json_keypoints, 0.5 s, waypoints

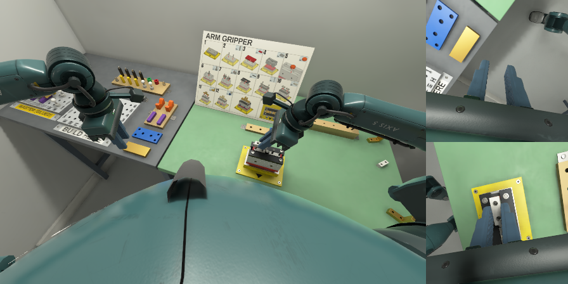R 379 -195 133, 16 34 -93, 91 -42 0, 13. L 399 211 182, 0 0 -100, -100 -1 0, 24. Base. Head -6 55. Camera 101 -8 560, 57 -6 -82, -11 -99 0
{"right": {"points": [360.6, -234.8, 244.2, 364.5, -187.6, 132.7, 394.4, -201.4, 132.7]}, "left": {"points": [398.6, 210.2, 301.7, 376.6, 210.4, 181.7, 420.6, 210.7, 181.7]}, "base": [0.0, 0.0, 0.000], "head": [-0.108, 0.958]}

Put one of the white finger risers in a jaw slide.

{"right": {"points": [361.7, -232.6, 227.5, 371.5, -188.1, 116.0, 389.6, -196.5, 116.1]}, "left": {"points": [398.7, 210.2, 301.6, 376.7, 210.5, 181.6, 420.8, 210.7, 181.6]}, "base": [0.1, -0.1, 0.000], "head": [-0.108, 0.957]}
